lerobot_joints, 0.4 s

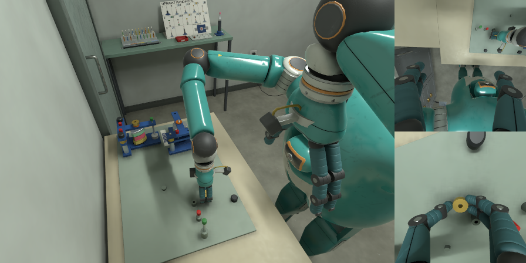R joints 109 51 -98 112 91 -67 5, 422 -91 26, 0 0 -100, 21 98 0, 24, tips 0 -22 146, 12 18 147, -12 20 147. L joints 128 66 -54 106 -51 115 -7, 343 146 406, 0 0 -100, 0 -100 0, 126, tips 0 75 145, 12 -74 147, -12 -74 147. Torso joints 443. Base. Camera 565 336 707, -21 -72 -66, -95 30 -2
{"right_j1.pos": 108.8, "right_j2.pos": 51.2, "right_j3.pos": -98.0, "right_j4.pos": 112.2, "right_j5.pos": 90.9, "right_j6.pos": -66.7, "right_j7.pos": 5.0, "right_grip.pos": 19, "right_thumb_x.pos": 0.0, "right_thumb_y.pos": -22.3, "right_thumb_z.pos": 145.5, "right_index_x.pos": 11.5, "right_index_y.pos": 17.6, "right_index_z.pos": 146.7, "right_middle_x.pos": -11.5, "right_middle_y.pos": 20.4, "right_middle_z.pos": 146.7, "left_j1.pos": 127.9, "left_j2.pos": 65.7, "left_j3.pos": -54.3, "left_j4.pos": 106.3, "left_j5.pos": -51.2, "left_j6.pos": 115.3, "left_j7.pos": -6.6, "left_grip.pos": 100, "left_thumb_x.pos": 0.0, "left_thumb_y.pos": 75.1, "left_thumb_z.pos": 145.4, "left_index_x.pos": 11.5, "left_index_y.pos": -74.0, "left_index_z.pos": 146.6, "left_middle_x.pos": -11.5, "left_middle_y.pos": -74.0, "left_middle_z.pos": 146.5, "t1.pos": 443.4, "forward.pos": 0.0, "left.pos": 0.0, "turn_left.pos": 0.0}

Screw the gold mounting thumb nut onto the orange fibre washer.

{"right_j1.pos": 111.3, "right_j2.pos": 53.2, "right_j3.pos": -98.5, "right_j4.pos": 113.5, "right_j5.pos": 93.1, "right_j6.pos": -67.0, "right_j7.pos": 1.7, "right_grip.pos": 5, "right_thumb_x.pos": 0.0, "right_thumb_y.pos": -14.2, "right_thumb_z.pos": 143.5, "right_index_x.pos": 11.5, "right_index_y.pos": 14.6, "right_index_z.pos": 145.5, "right_middle_x.pos": -11.5, "right_middle_y.pos": 14.4, "right_middle_z.pos": 145.7, "left_j1.pos": 128.2, "left_j2.pos": 65.7, "left_j3.pos": -54.2, "left_j4.pos": 106.2, "left_j5.pos": -51.0, "left_j6.pos": 115.4, "left_j7.pos": -6.5, "left_grip.pos": 100, "left_thumb_x.pos": 0.0, "left_thumb_y.pos": 75.1, "left_thumb_z.pos": 145.4, "left_index_x.pos": 11.5, "left_index_y.pos": -74.0, "left_index_z.pos": 146.6, "left_middle_x.pos": -11.5, "left_middle_y.pos": -74.0, "left_middle_z.pos": 146.6, "t1.pos": 442.4, "forward.pos": -0.1, "left.pos": 0.0, "turn_left.pos": 0.0}
